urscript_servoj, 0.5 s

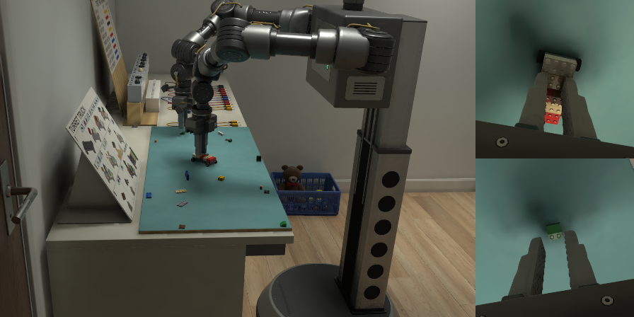R joints 96 32 -127 84 -56 8 -13, 567 -316 52, 0 0 -100, -39 -92 0, 22. L joints 94 -10 -123 76 -58 11 -46, 511 -27 52, 0 0 -100, -70 -72 0, 16. Torso joints 760. Base. Camera 610 1609 668, -13 -92 -36, -99 12 4
servoj([1.6683, 0.5513, -2.2156, 1.4738, -0.9846, 0.1386, -0.2318]) # right
rq_move(204) # right
servoj([1.6366, -0.1805, -2.1535, 1.3284, -1.0041, 0.1996, -0.7977]) # left
rq_move(218) # left
set_torso([0.760])
set_base([0.000, 0.000, 0.0000])

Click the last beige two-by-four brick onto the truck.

servoj([1.6663, 0.5458, -2.2168, 1.4600, -0.9849, 0.1472, -0.2380]) # right
servoj([1.6077, -0.1892, -2.1720, 1.2967, -0.9917, 0.1982, -0.8152]) # left
set_torso([0.758])
set_base([0.000, 0.000, -0.0001])
